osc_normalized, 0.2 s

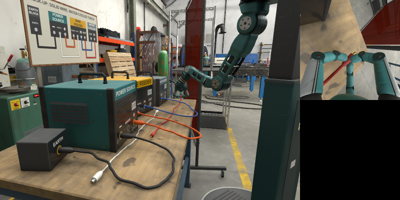R 619 -43 51, 44 -43 -79, -32 -89 31, 12, tips 0 -16 137, 9 5 134, -15 9 136. Base. Camera -474 959 344, 82 -53 -22, -55 -84 -1

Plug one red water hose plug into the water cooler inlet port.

[0.000, 0.000, 0.010, 0.000, 0.000, 0.000, 1.00, 0.000, 0.000, 0.000, 0.000, 0.000, 0.000, 0.000, 0.000, 0.000, 0.000, 0.000, 0.000]
